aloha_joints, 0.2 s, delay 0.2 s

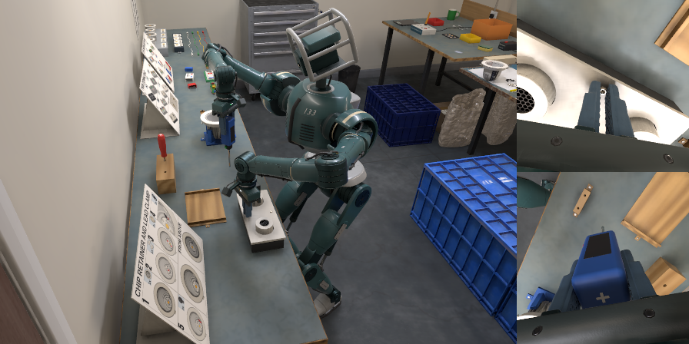R joints 125 38 -97 112 -59 94 -42, 360 -122 268, -1 0 -100, 90 44 -1, 42. L joints 103 35 -111 108 -84 75 66, 427 127 69, 0 1 -100, -6 -100 -1, 8. Torso joints 327. Base. Camera 950 1037 971, -44 -70 -57, -85 53 0
[1.805, 0.611, -1.937, 1.885, -1.457, 1.300, 1.160, 0.07, 2.182, 0.658, -1.689, 1.958, -1.022, 1.640, -0.735, 0.38, 0.327, 0.000, 0.000, 0.000]

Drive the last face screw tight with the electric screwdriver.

[1.804, 0.614, -1.938, 1.887, -1.460, 1.299, 1.160, 0.21, 2.183, 0.657, -1.688, 1.957, -1.020, 1.642, -0.735, 0.29, 0.327, 0.000, 0.000, 0.000]
